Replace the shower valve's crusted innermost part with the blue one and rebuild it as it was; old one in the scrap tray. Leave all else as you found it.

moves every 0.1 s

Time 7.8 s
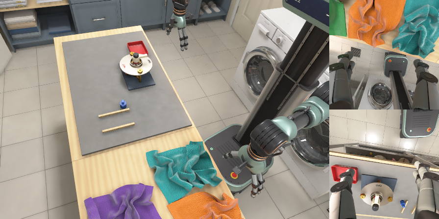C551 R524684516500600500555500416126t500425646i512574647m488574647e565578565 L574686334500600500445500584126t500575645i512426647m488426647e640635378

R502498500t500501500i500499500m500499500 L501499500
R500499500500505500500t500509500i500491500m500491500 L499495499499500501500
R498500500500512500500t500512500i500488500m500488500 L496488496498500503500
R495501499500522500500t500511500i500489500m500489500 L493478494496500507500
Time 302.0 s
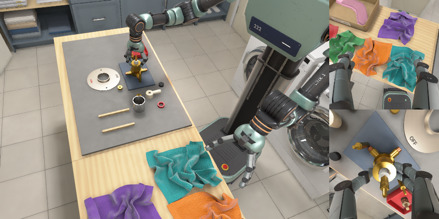C551 R473711497499600500408499538040t500470645i512527646m488528646e540659542 L557668334455582464438500578126t500575645i512426647m488426647e630673392

R502498500500524499500
R502498500500523500500
R502498501500518500500
R502498501500494500500
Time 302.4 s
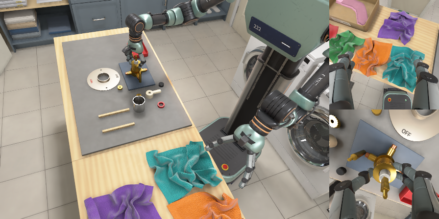C551 R472711497499600500421499562040t500471645i512526646m488529647e539659541 L556668334455582464438500578126t500575645i512426647m488426647e630673392

hold
hold
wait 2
R503499502t500525492i500482495m500479494
Rt500504499i500497499m500496499
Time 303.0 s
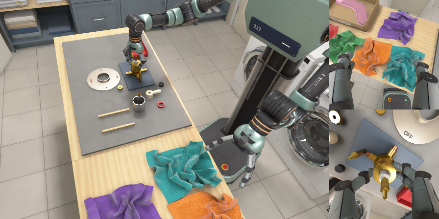C551 R472711497499600500417500556040t500471645i512526646m488529647e539659541 L556668334455582464438500578126t500575645i512426647m488426647e630673392

Rt500499500i500501500m500501500
Rt500498500i500502500m500502500
R503498502t500497500i500503500m500503500
Rt500494500i500508500m500505500
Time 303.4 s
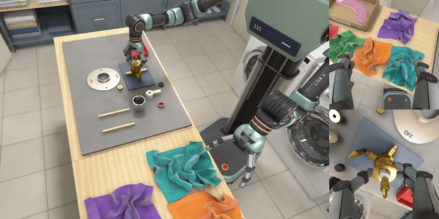C551 R473711497499600500417500556046t500468645i512529647m488532647e539659541 L557668334455582464438500578126t500575645i512426647m488426647e630673392

R502497501t500491500i500511500m500507500
R501495500i500510500
R501488500t500497501i500505500
R501480499i500501500
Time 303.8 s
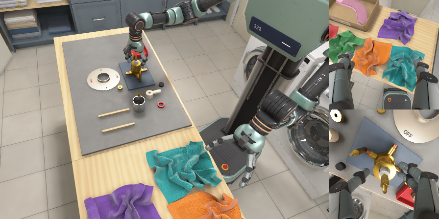C551 R473710497499600500416500555062t500460645i512539647m488538647e539658542 L557668334455581464438500578126t500575645i512426647m488426647e630673392

R502474500
R502471499500498500500
R505472495500491500500
R509476489500481500500
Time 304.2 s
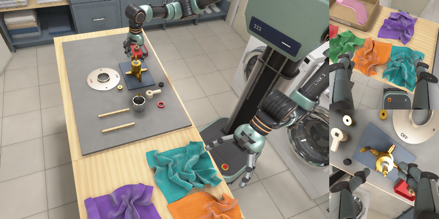C551 R473698496499600500414499551062t500460646i512539647m488539647e536655544 L557668334455581464438500578126t500575645i512426647m488426647e630673392

R515485481500466500500
R519495474501455500500
R524507467501450500500
R528517462500449499500
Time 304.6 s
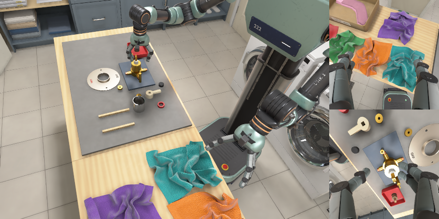C551 R480696486499600500400499496062t500460646i512539647m488539647e538661536 L557668334455581464438500578126t500575645i512426647m488426647e630673392

R532524458500449499500
R534528455500448500500
R534527454500449500500
R533525455500449500500
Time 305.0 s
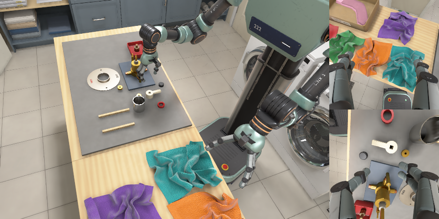C551 R491706470500600500422500437062t500460646i512539647m488539647e550674517 L557668334455582464438500578126t500575645i512426647m488426647e630673392

R532522457500449500500
R530520460500449500500
R527519464500448500500
R522517471500451500500
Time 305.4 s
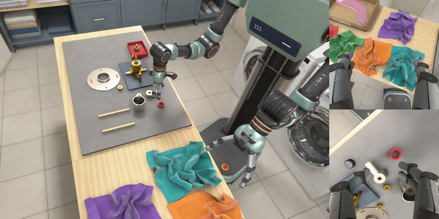C551 R504716451501600500493500400062t500460646i512539647m488539647e564679498 L557668334455582464438500578126t500575645i512426647m488426647e630673392

R516515479500459500500
R511512486500471500500
R506507493500485500500
hold
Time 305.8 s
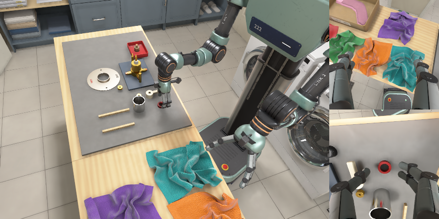C551 R509721444501600501535501406062t500460646i512539647m488539647e570679491 L557668334455581464438500578126t500575645i512426647m488426647e630673392

R500500501499499500500
hold
hold
hold
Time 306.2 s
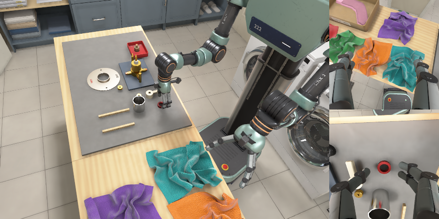C551 R509722443501600500537500407062t500460646i512539647m488539647e570679492 L557668334455581464438500578126t500575645i512426647m488426647e630673392

hold
hold
R500499501
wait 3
R500501500t500505500i500495500m500495500
R499503500
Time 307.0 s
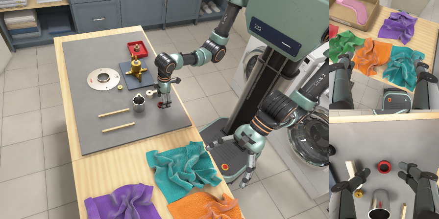C551 R509722443501600500537500407058t500462646i512537647m488537647e570679492 L557668334455581464438500578126t500575645i512426647m488426647e630673392

R498506499500501501500t500505500i500495500m500495500
R498508499t500505500i500495500m500495500
R499509500t500506500i500495500m500495500
R500509501t500506500i500495500m500495500
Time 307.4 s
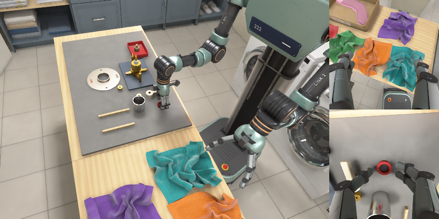C551 R508726443500600500536500407046t500468646i512532647m488532647e570679492 L557668334455582464438500578126t500575645i512426647m488426647e630673392

R501507501t500506500i500495500m500495500
R501505500t500506500i500495500m500495500
Rt500506500i500495500m500495500
Rt500506500i500495500m500495500
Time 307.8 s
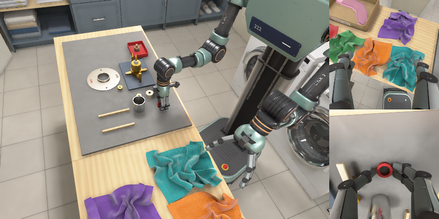C551 R508728443500600500536500407034t500475646i512526647m488526647e570679492 L557668334455581464438500578126t500575645i512426647m488426647e630673392

Rt500506500i500495500m500495500
Rt500506500i500495500m500495500
R501499501t500502500i500499500m500499500
Rt500511496i500492498m500492498
R501498501t500521490i500484494m500484494
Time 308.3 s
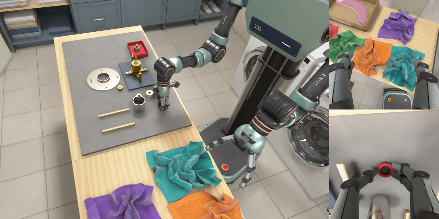C551 R508728443500600500536500407029t500478647i512524647m488524647e570679492 L557668334455581464438500578126t500575645i512426647m488426647e630673392

R500493501t500527487i500478492m500478492
R500487502
R499481507i500478492m500478492
R498478515
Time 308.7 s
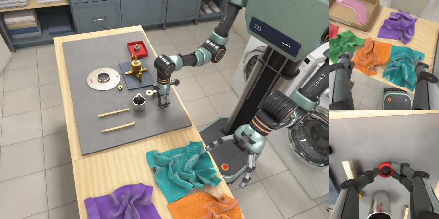C551 R508723444500600500536500407026t500481645i512523647m488523647e569679493 L557668334455582464438500578126t500575645i512426647m488426647e630673392

R496478525
R493480534
R488480542
R484478547
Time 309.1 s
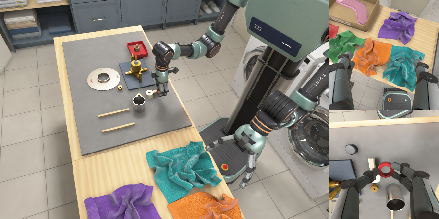C551 R506716454500600500536500407025t500481645i512523647m488523647e564680505 L557668334455581464438500578126t500575645i512426647m488426647e630673392

R479475548
R474471550
R470466548
R466461546
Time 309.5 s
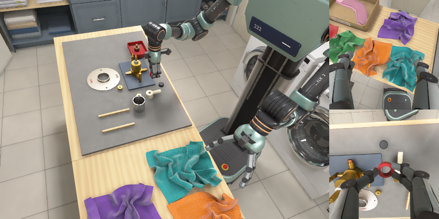C551 R496705475500600500536500407025t500481645i512523647m488523647e548670530 L557668334455581464438500578126t500575645i512426647m488426647e630673392

R465462541
R465467536
R467477529
R471487524
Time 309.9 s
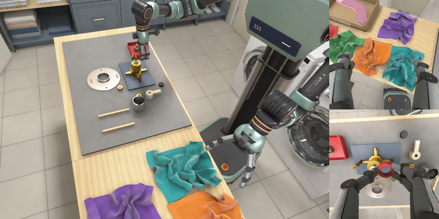C551 R480690493500600500536500407025t500481645i512523647m488523647e536654545 L557668334455581464438500578126t500575645i512426647m488426647e630673392

R478497517
R484501512
R492502506
hold
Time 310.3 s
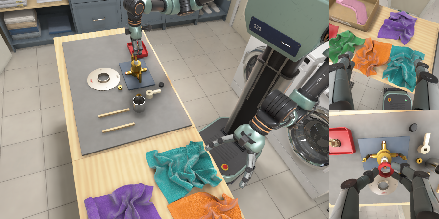C551 R472690498500600500536500407025t500481645i512523647m488523647e533651546 L557668334455582464438500578126t500575645i512426647m488426647e630673392

hold
hold
hold
hold
R503498499
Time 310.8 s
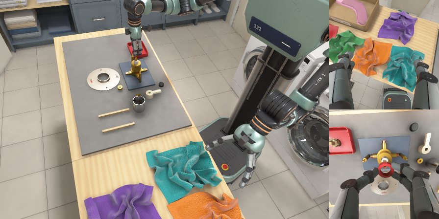C551 R472691498500600500536500407025t500481645i512523647m488523647e533651546 L557668334455581464438500578126t500575645i512426647m488426647e630673392

hold
hold
hold
R501499501
R501500501
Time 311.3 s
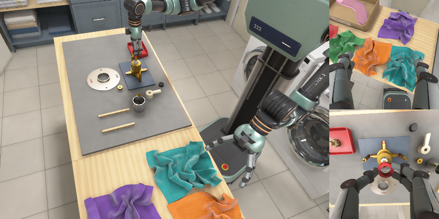C551 R473690498500600500536500407025t500481645i512523647m488523647e533651546 L557668334455581464438500578126t500575645i512426647m488426647e630673392

R501501502
R502501502
R502502502
R502503501
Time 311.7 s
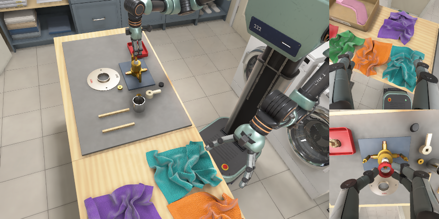C551 R473692499500600500536500407025t500481645i512523647m488523647e534651546 L557668334455581464438500578126t500575645i512426647m488426647e630673392

R501505500
R501505500
R502505500
R502504500
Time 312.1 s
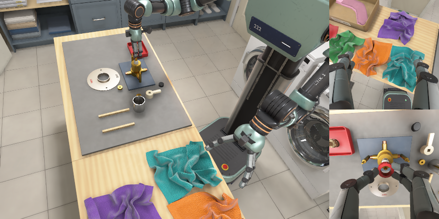C551 R473694498500600500536500407025t500481645i512523647m488523647e535652546 L557668334455582464438500578126t500575645i512426647m488426647e630673392

R502505500
R501505501
R501504501
R501504500
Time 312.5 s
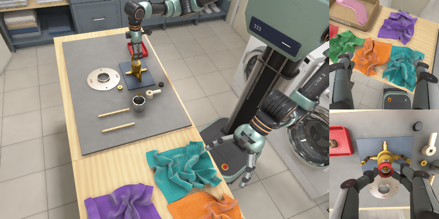C551 R473696499500600500536500407025t500481645i512523647m488523647e535653546 L557668334455581464438500578126t500575645i512426647m488426647e630673392

R502504499
R502505499
R502505500
R501505501
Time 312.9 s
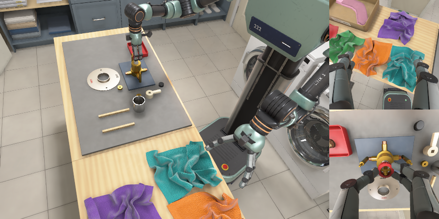C551 R473699498500600500536500407025t500481645i512523647m488523647e536654545 L557668334455581464438500578126t500575645i512426647m488426647e630673392

R501504501
R501504500
R502505500
R502505500
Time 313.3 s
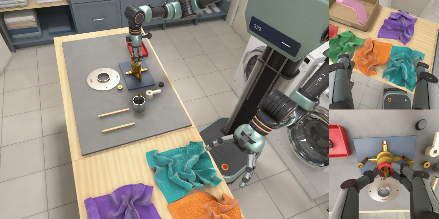C551 R473702499500600500536500407025t500481645i512523647m488523647e537655545 L557668334455581464438500578126t500575645i512426647m488426647e630673392

R502505500
R501504500
R502505500
R502505500
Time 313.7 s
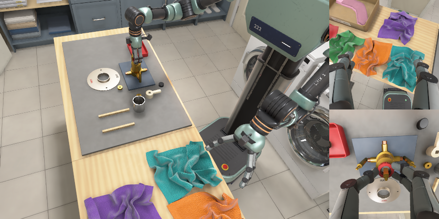C551 R473704498500600500536500407025t500481645i512523646m488523646e537656544 L557668334455581464438500578126t500575645i512426647m488426647e630673392

R502506501
R501507501
R502507501
R503507501
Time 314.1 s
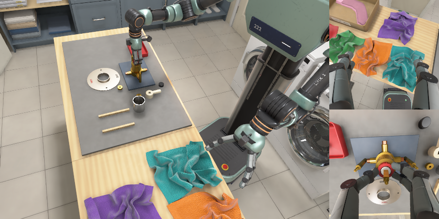C551 R473706498500600500536500407025t500481645i512523646m488523646e538657544 L557668334455582464438500578126t500575645i512426647m488426647e630673392

R503507502
R503507502
R501499500500500500500
hold
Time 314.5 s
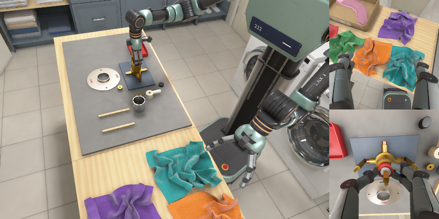C551 R473706498500600500536500407025t500480645i512523646m488523646e538657544 L557668334455581464438500578126t500575645i512426647m488426647e630673392

hold
hold
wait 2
R502500501501501500500t500521491i500482493m500481493
Rt500509497i500492498m500492498
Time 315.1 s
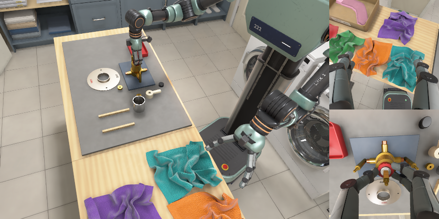C551 R473707498500600500536500407025t500480645i512523646m488523646e538657544 L557668334455581464438500578126t500575645i512426647m488426647e630673392

Rt500499500i500501500m500501500
Rt500498500i500502500m500502500
R501499501t500497500i500503500m500503500
R501498500t500497500i500504500m500503500
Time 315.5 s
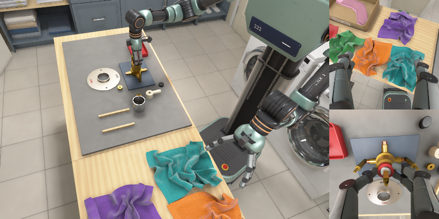C551 R473707499500600500535500407031t500477645i512525646m488525646e538657543 L557668334455581464438500578126t500575645i512426647m488426647e630673392

R501497500t500488500i500511500m500510500
R502496500t500481500i500518500m500520500
R502491500t500475500i500524500m500525500
R501487499t500480500i500517500m500517500
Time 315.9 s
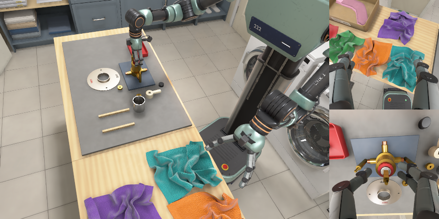C551 R473705499500600501535501406064t500460646i512541647m488542647e538657544 L557668334455582464438500578126t500575645i512426647m488426647e630673392

R499483494500501500500
R497482487500504500500
R495482476500507500500m500501500
R494485468500509500500
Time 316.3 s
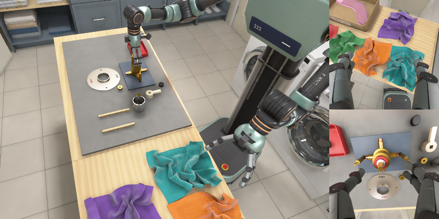C551 R471699494500600500531500405085t500448646i512550646m488550647e535657538 L557668334455581464438500578126t500575645i512426647m488426647e630673392

R495491459500510500500
R496497454500510500500
R500502449500510500500
R504506447500510500500
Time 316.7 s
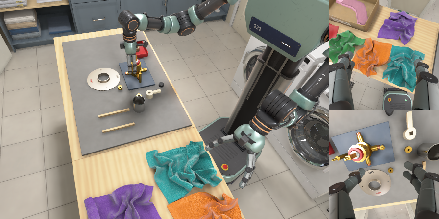C551 R469697475501600500517500401085t500448646i512551646m488550647e533662516 L556668334455581464438500578126t500575645i512426647m488426647e630673392

R508509447500510501500
R512512447500510501500
R516514450500510501500
R518514455500509501500
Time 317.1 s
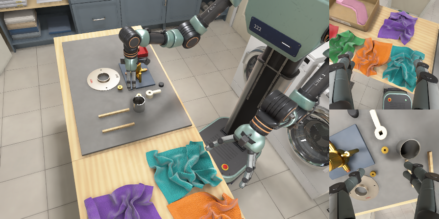C551 R472702456500600500504500400085t500448646i512551646m488550647e537664496 L557668334455581464438500578126t500575645i512426647m488426647e630673392

R519514461500510500500
R518513468500510500500
R515511476499508500500
R510508485499505501500
